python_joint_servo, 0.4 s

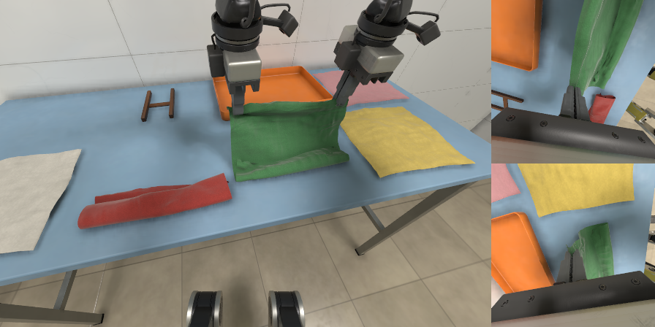R joints 122 42 -115 93 -72 79 -57, 502 -208 126, 15 3 -99, -96 -22 -15, 2. L joints 120 13 -106 90 -70 82 -6, 454 16 135, 15 3 -99, -96 -22 -16, 2. Torso joints 254. Base. Head 0 49. Camera 118 0 344, 66 0 -75, 0 -100 0
right.servo_j([2.124, 0.726, -2.012, 1.617, -1.253, 1.374, -0.993])
right.gripper.move(0.002)
left.servo_j([2.088, 0.236, -1.851, 1.564, -1.222, 1.426, -0.104])
left.gripper.move(0.002)
torso.move(0.254)
base.move(0.000, 0.000, 0.000)
head.move(0.000, 0.849)

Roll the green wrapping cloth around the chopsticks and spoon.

right.servo_j([2.198, 0.846, -2.006, 1.807, -1.282, 1.384, -0.916])
right.gripper.move(0.003)
left.servo_j([2.171, 0.230, -1.839, 1.701, -1.190, 1.415, 0.023])
left.gripper.move(0.003)
head.move(-0.001, 0.850)
